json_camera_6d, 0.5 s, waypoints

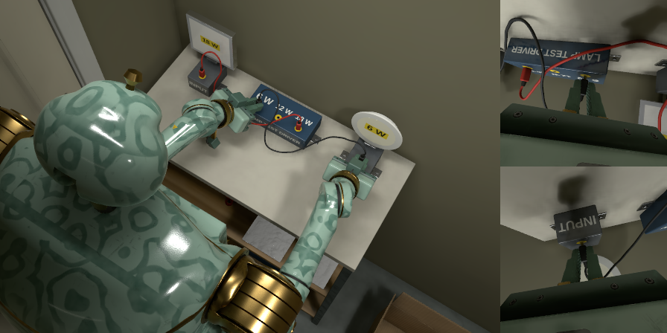R 270 -12 1364, 42 -40 81, -86 -47 21, 12. L 14 -160 1433, 63 -24 74, -64 -69 32, 12. Base. Camera 2166, 0 -42 -91
{"right": {"position": [0.270, -0.012, 1.364], "rotation": [-0.296, 0.785, 0.544, -0.858, -0.469, 0.211], "gripper": 0.012}, "left": {"position": [0.014, -0.160, 1.433], "rotation": [-0.440, 0.680, 0.587, -0.645, -0.694, 0.321], "gripper": 0.012}, "base": [0.000, 0.000, 0.000]}

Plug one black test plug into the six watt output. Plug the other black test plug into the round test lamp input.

{"right": {"position": [0.270, -0.005, 1.381], "rotation": [-0.300, 0.789, 0.537, -0.858, -0.469, 0.211], "gripper": 0.000}, "left": {"position": [0.015, -0.152, 1.449], "rotation": [-0.446, 0.682, 0.579, -0.643, -0.694, 0.323], "gripper": 0.000}, "base": [0.000, 0.000, 0.000]}
